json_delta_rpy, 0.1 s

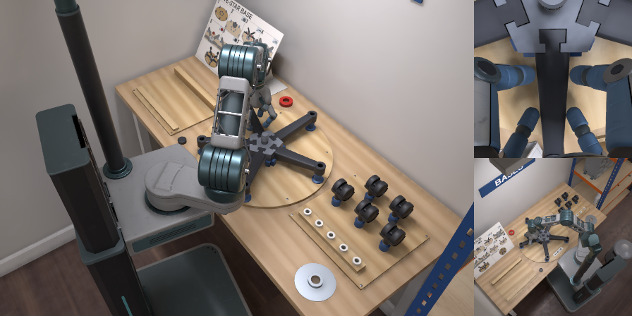R 447 241 67, 0 1 -100, -61 79 1, 60, tips 0 -41 156, 40 0 157, 0 38 157, -39 0 157. Base. Camera -83 -820 1130, 27 63 -73, 91 -41 -1

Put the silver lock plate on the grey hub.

{"arm": {"position": {"x": -2.1, "y": -12.6, "z": 15.9}, "rotation": {"roll": 0.0, "pitch": 0.1, "yaw": -0.9}, "grip": 0.40, "thumb": {"thumb_x": 0.0, "thumb_y": -0.9, "thumb_z": 0.5}, "index": {"index_x": 1.0, "index_y": 0.0, "index_z": 0.0}}}
